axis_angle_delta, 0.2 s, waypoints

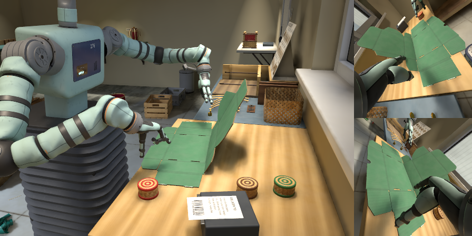R 419 -179 881, 14 15 -98, 66 72 21, 60, tips 13 -11 103, 13 88 104, 5 37 64. L 487 269 911, -3 7 -100, -44 89 8, 50, tips 12 -62 88, 22 -120 82, 3 -130 85. Base. Camera 702 -930 1279, -25 90 -35, 96 26 -2

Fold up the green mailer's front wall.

right position: 0.0 0.0 0.0; rotation: 0.55 0.73 -0.39 0.1; thumb: 0.0 0.0 0.0; index: 0.0 0.1 0.0; middle: 0.0 0.0 -0.1
left position: 0.0 0.0 0.0; rotation: -0.11 0.99 -0.02 0.1; gripper: 5.1; thumb: 0.1 0.4 0.3; index: 0.0 0.3 0.3; middle: 0.0 0.1 0.1
base: 0.0 0.0 0.0
